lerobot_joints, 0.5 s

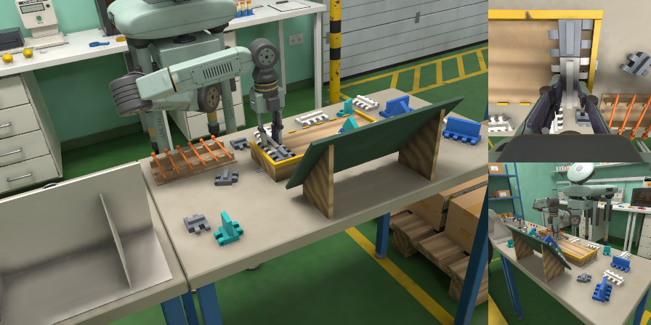R joints 51 110 -66 124 -60 97 -101, 560 103 921, 0 0 -100, 0 -100 0, 28. Torso joints 550. Base. Camera 1515 -328 1462, -81 29 -51, 39 91 -10
{"j1.pos": 51.2, "j2.pos": 109.7, "j3.pos": -66.2, "j4.pos": 123.9, "j5.pos": -60.5, "j6.pos": 97.1, "j7.pos": -101.3, "grip.pos": 23, "t1.pos": 550.0, "forward.pos": 0.0, "left.pos": 0.0, "turn_left.pos": 0.0}

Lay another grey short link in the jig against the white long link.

{"j1.pos": 51.5, "j2.pos": 110.6, "j3.pos": -64.2, "j4.pos": 122.1, "j5.pos": -58.9, "j6.pos": 98.8, "j7.pos": -101.8, "grip.pos": 27, "t1.pos": 550.1, "forward.pos": -0.1, "left.pos": 0.2, "turn_left.pos": 0.0}
